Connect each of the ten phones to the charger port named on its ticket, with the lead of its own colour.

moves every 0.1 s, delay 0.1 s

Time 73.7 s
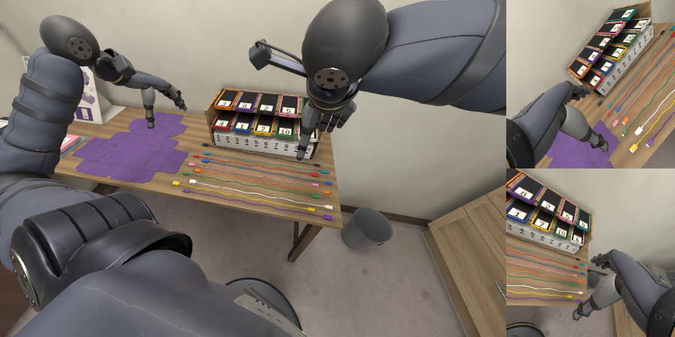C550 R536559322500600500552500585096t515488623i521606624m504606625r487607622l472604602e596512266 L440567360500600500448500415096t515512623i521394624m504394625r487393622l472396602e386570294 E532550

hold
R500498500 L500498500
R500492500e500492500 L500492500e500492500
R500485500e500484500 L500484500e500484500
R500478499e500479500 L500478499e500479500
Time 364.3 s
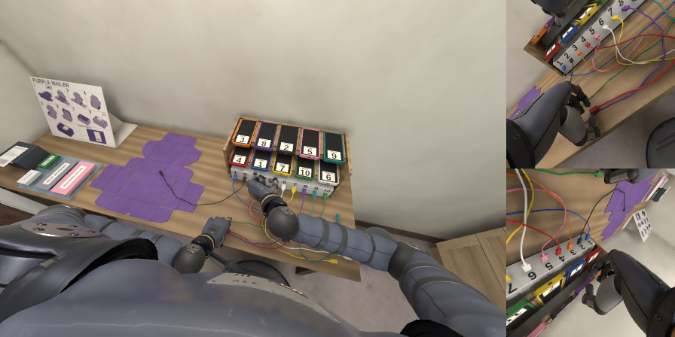C555 R516627328534527590412543520007t517531607i518562608m507544574r490540566l478539560e594613262 L478663289503600507469508405011t518472607i518435608m506457575r490459566l479461560e392597277 E514555

R484504504500500501500
R492502502
R498501500
hold
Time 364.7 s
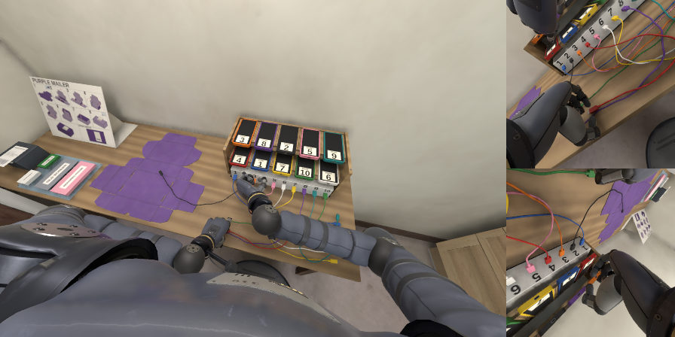C555 R507629331534527590412542521007t517531607i518562608m507544574r490540566l478539560e587615264 L478663289503600507469508405011t518472607i518435608m506457575r490459566l479461560e392597277 E514555

hold
L502504505500502500500
L503508511500504500500
L504512513500504500500
L503514511500504500500
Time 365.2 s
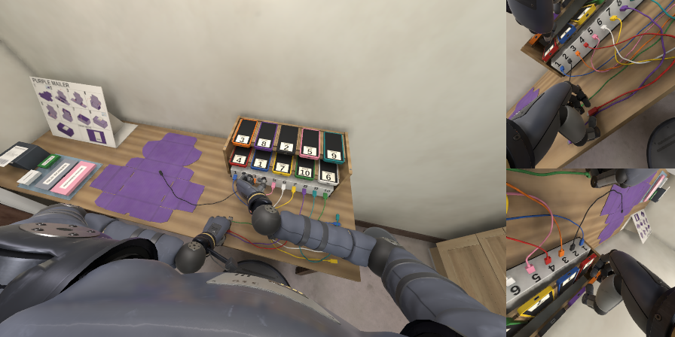C555 R507629331534527590411542520007t517531607i518562608m507544574r490540566l478539560e587615264 L479665291503600507466508406011t518472607i518435608m506457575r490459566l479461560e392597278 E514555

L502513506
L501510501
L500508499
L500507499
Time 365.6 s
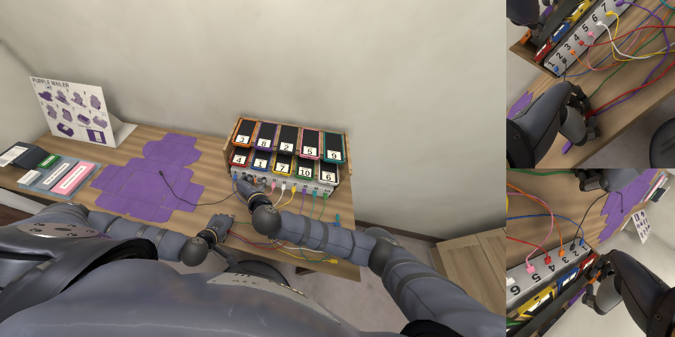C555 R507629331534527590411542520007t517531607i518562608m507544574r490540566l478539560e587615264 L480670294503600507463507407011t518472607i518435608m506457575r490459566l479461560e393598279 E514555

L500505500
hold
Lt501500501
L500503501500500501500t501500502
hold
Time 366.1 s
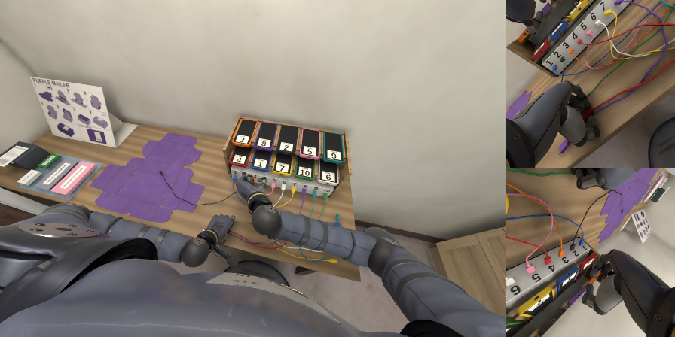C555 R507629331534527590411542520007t517531607i518562608m507544574r490540566l478539560e587615264 L480672294503600507463507407010t517471605i518435608m506457575r490459566l479461560e393598279 E514555

L500503501500500500500
hold
Lt502501502
Lt501497502i500504500
Lt501496501i501505500
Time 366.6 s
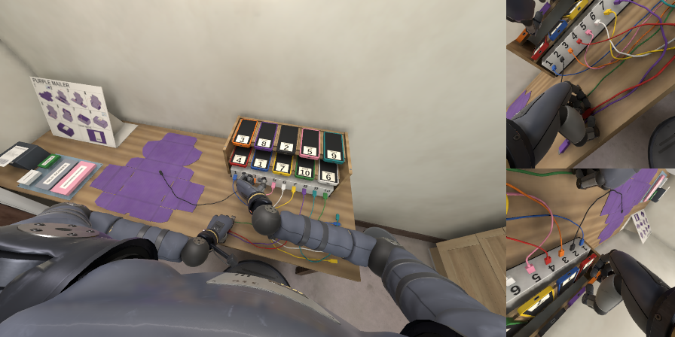C555 R507629331534527590412542520007t517531607i518562608m507544574r490540566l478539560e587615264 L480671294503600506463507408009t517470605i518435608m506457575r490459566l479461560e393598279 E514555

Li501505500
Li501505500
Li500505500
Lt500498501i499500500
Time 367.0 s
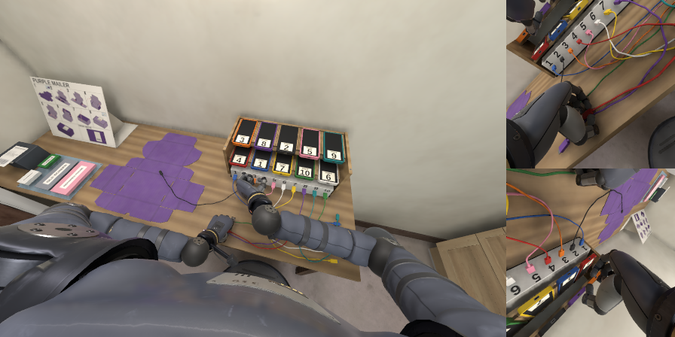C555 R507629331534527590411542520007t517531607i518562608m507544574r490540566l478539560e587615264 L480671294503600506463507408003t517467605i519441608m507457575r490459566l479461560e393598279 E514555

Lt500497501
Lt501496501i500498500
Lt501496501
Lt501500501i500501500
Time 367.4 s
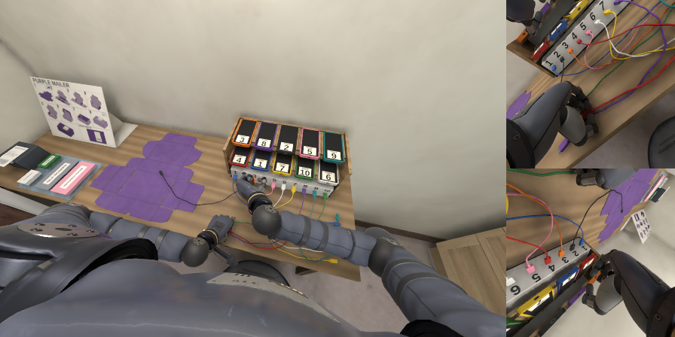C555 R507629331534527590411542520007t517531607i518562608m507544574r490540566l478539560e587615264 L480672294503600506463507408002t517465605i518440608m507457575r490459566l479461560e393598279 E514555

Lt501499500i501504499m500500498r500500499l500500499
Lt501498499i501504498m500500497r500500497l500500497
Lm500500497
Li500503499m500500497r500500497l501500497
Lm500500497r499500497
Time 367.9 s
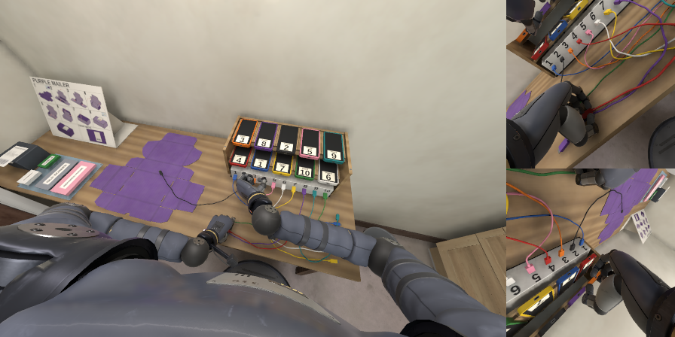C555 R507629331534527590411542520007t517531607i518562608m507544574r490540566l478539560e587615264 L480672294503600506463507408001t517465605i519441607m507457572r491459563l479461557e393598279 E514555

Lm500500497l501499498
Lm500500497r500500497l500500498
hold
L499502501m500500497r500499498l500499498
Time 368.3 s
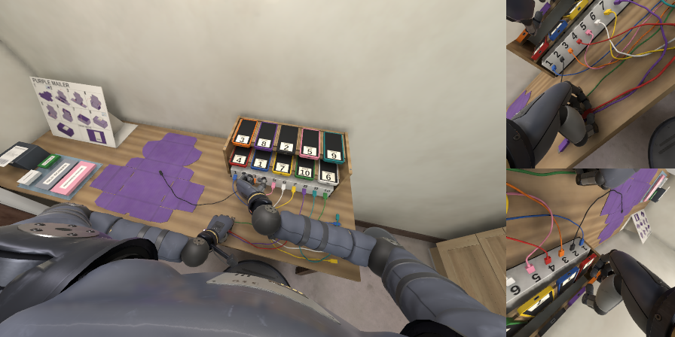C555 R507629331534527590411542520007t517531607i518562608m507544574r490540566l478539560e587615264 L480672294503600506463507408001t517465605i518442607m507457568r490460560l479460554e393598279 E514555

L499498501
L499494501
L500491501t500497499i500504498m500499499r500499499l500499499
L500490500e499496504
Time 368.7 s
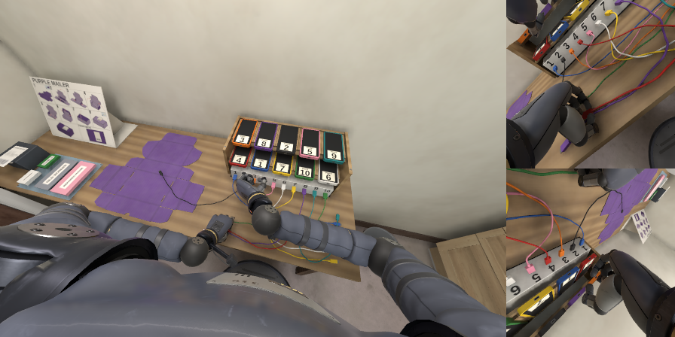C555 R507629330534527590411542520007t517531607i518562608m507544574r490540566l478539560e587615264 L479670294503600506463507407001t518465606i518441608m507456565r490459558l479459553e393598279 E514555

L501490499
L500491500
L500494500
Li501504499
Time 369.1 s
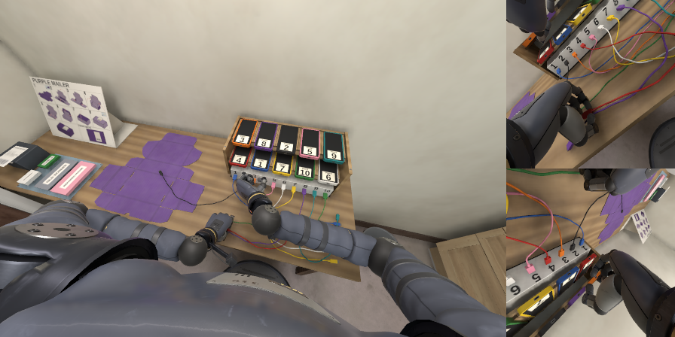C555 R507629331534527590411542520007t517531607i518562608m507544574r490540566l478539560e587615264 L480666294503600506463507407002t518466606i518442607m507456564r490458557l478459552e392596280 E514555

L500500500
hold
Lt500496499
L500501500
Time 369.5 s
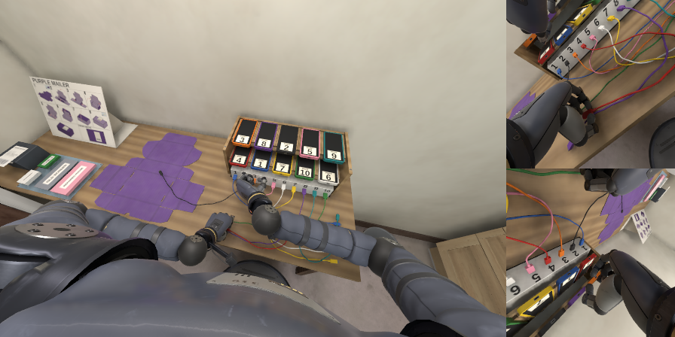C555 R507629331534527590411542520007t517531607i518562608m507544574r490540566l478539560e587615264 L480666294503600506463507407002t517466606i519442608m507456564r490458557l478459552e392596280 E514555

L500506500
L500510500
L500512500
L500511499
